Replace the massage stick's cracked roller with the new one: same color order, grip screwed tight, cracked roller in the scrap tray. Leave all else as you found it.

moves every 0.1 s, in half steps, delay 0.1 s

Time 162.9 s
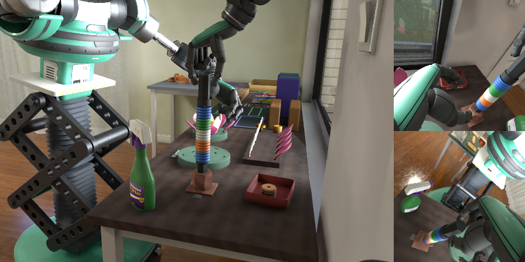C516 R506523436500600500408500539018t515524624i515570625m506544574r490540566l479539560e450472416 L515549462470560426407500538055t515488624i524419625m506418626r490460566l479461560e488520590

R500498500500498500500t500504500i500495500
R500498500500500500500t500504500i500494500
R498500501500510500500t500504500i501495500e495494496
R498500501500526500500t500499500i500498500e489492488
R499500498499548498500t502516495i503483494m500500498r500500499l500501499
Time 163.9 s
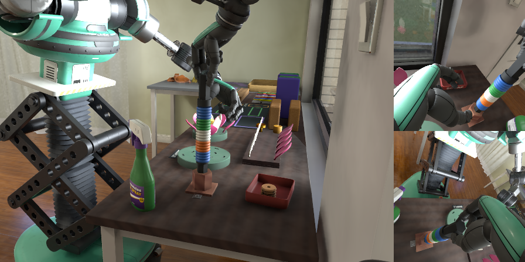C516 R506523436500600499458501591008t514530624i515562625m507544571r490540563l479539556e437471402 L515549462470560426407500538055t515488624i524419625m506418626r490460566l479461560e488520590

R498498501501612497500t506537482i507464480m500500497r500500497l500500498e405488439
R500498500501612497500t506533485i507467483m500500497r500500497l500500498
R498498501499610498500t505530487i505470486m500500497l500500498e411476461
R498498501501608497500t505527489i505473488m500500497r500501498l500501498
R499498503500600496500t504525490i504475489m500500497r500501498e440454488 Le500502500
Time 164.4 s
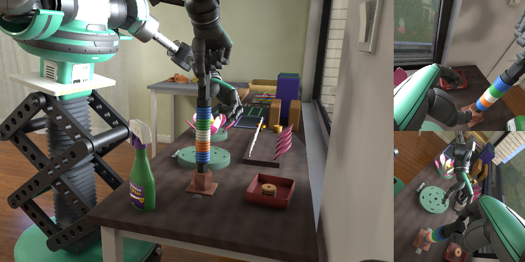C516 R506523436499600500551501586008t514530624i516562625m507544566r490540558l479540553e415466391 L515549462470560426407500538055t515488624i524419625m506418626r490460566l479461560e488520590

R499498503498592497500t504524491i504477490
R499498503499586498500m500501498r499501499l500501499e476436511
R499498503499582498500t506527489i501473488e488452511
R500496500499578498500t507531487i506470486r500501499e500478507
R500496500499584498500t506533485i506468484r500502499e514510501
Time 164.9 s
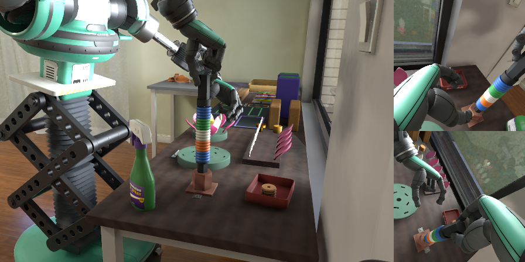C516 R505523436500600500597500525009t514530624i517562625m507545563r490541557l478541551e410455392 L515549462470560426407500538055t515488624i524419625m506418626r490460566l479461560e488520590

R501494502499596498500t507534485i505467483e536514507
R503494501499606498500t507535484
R504494502498608497500
R504494502497610499500t506534484i507468484e585470552
R501494502497610499500t505533485
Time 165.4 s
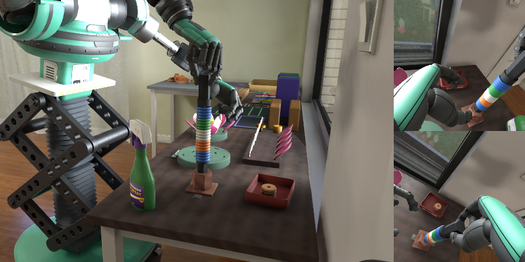C516 R505524436500600501582501442009t516530624i515562625m507545562r490543556l478541551e424454398 L515549462470561426407500538055t515488624i524419625m506418626r490460566l479461560e488520590

R500496500497612499500i506469485e587482568
R498496501498610501500e579486570
R498496501498610501500t503532486
R500496500498610501500e563508561
R498498501498612501500e556502565
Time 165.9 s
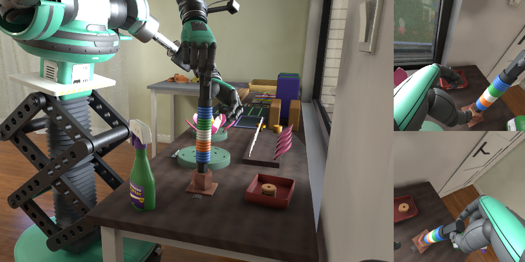C516 R505524436500600500498500400009t516530624i516562625m507545562r490543556l478541551e443453414 L515549462470560426407500538055t515488624i524419625m506418626r490460566l479461560e488520590

R498498501499610503500e547496565
R498498501500600500500e534498552
R498498501500580500500
R500498500500554500500
hold
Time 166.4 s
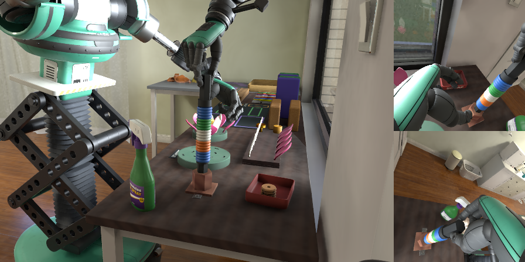C516 R505523436500600500424500435009t516530624i516562625m507545562r490543556l478541551e451454424 L516549462470560426407500538055t515488624i524419625m506418626r490460566l479461560e488519590

R498498501500506500500
R498498501
hold
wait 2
R499496498
hold
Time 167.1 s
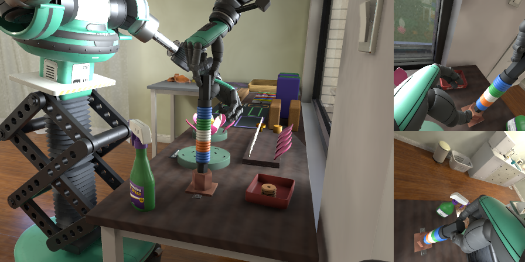C516 R505523436500600500420500440009t516530624i516562625m507545562r490543556l478541551e451454424 L515549462470560426407500538055t515488624i524419625m506418626r490460566l479461560e488520590

hold
hold
Rt502517495i502484494
R498496501500498500500t500501500i500499500
Rt500499500i500501500
R498498501500494500500t500499500i500501500
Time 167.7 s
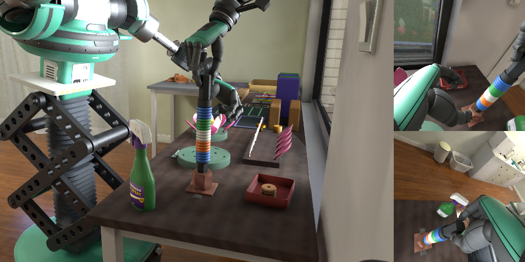C516 R505523436500600500421500439011t516528624i515564625m507545562r490543556l478541551e451454424 L515549462470560426407500538055t515488624i524419625m506418626r490460566l479461560e488519590

R500498500500486500500t500499500i500501500
R501498502500472500500t500498500i500502500
R501498502500452500500t500495500i500506500m500499504r500498504l500500502
R501498502500434500500i500505500m500499506r500499503l500499503e479474487
R500498500500414500500t500497500i500503500m500500506r500498507l501498506
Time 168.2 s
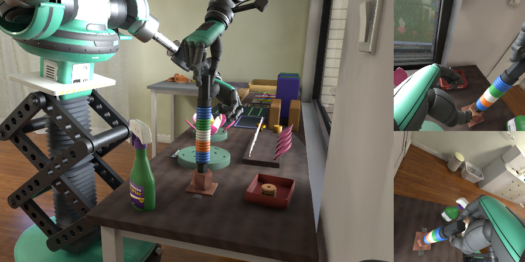C516 R506523436500600500444500417018t515524624i515570625m507544566r490542559l478541553e448451422 L515549462470560426407500538055t515488624i524419625m506418626r490460566l479461560e488520590

R500498500500400500500m499500506
R501496502500394500500m499500506r500500504l500500503e447468456
R498498501500392500500m500500502r500500502l500500502
R498498501500392500500m500500502r500500502l500500502e433484444
R498500501500392500500m500500502
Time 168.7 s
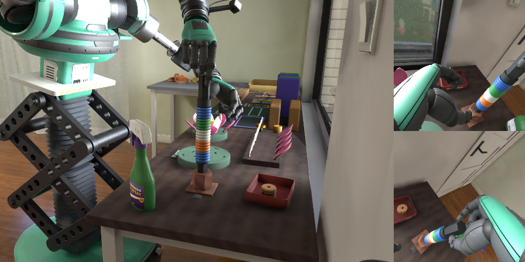C516 R506523436500600500533500406020t515523624i515571626m506544572r490541564l478540558e435445411 L515549462470560426407500538055t515488624i524419625m506418626r490460566l479461560e488520590

R500498500500392500500m500500502e419506436
R499498498500392500500m500500501r500499501
R497500499501392502500
R499500498501394502500t500501500e423556438
R501500497500400500500
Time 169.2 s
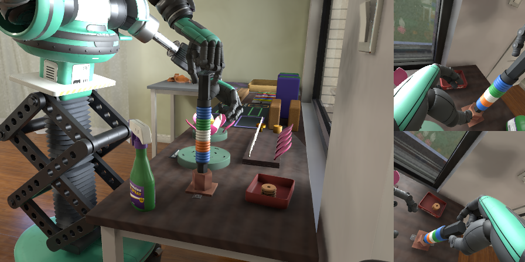C516 R505523437499600500596501473019t515523624i515571626m506544574r490540566l478540559e415452395 L515549462470560426407500538055t515488624i524419625m506418626r490460566l479461560e488520590

R500500496500408500500
R501500497501414502500
R501500497503416501500e491544484
R501500497503416501500e504568484 Le500500500
R501502497501410502500e522578490
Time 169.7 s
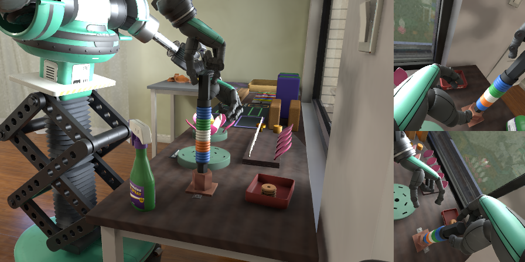C516 R506522437500600499587500549019t515524624i515571626m506544574r490540566l478540559e410464389 L515549462470560426407500538055t515488624i524419625m506418626r490460566l479461560e488520590

R498504497502402503500
R500502500501394502500
R500500500501392502500
R501500502501390502500
R500500500501390502500e591510549
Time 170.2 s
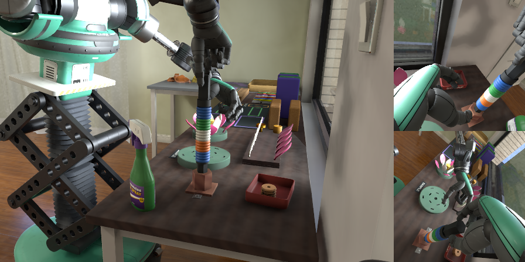C516 R506523436500600500515500599019t516524624i515571626m506544574r490540566l478540559e425475394 L515549462470561426407500538055t515488624i524419625m506418626r490460566l479461560e488520590

R500500500500390500500
R500500500500390500500e586490566
R500500500498390501500
R502498499498392501500
R500498500498406501500e553488560
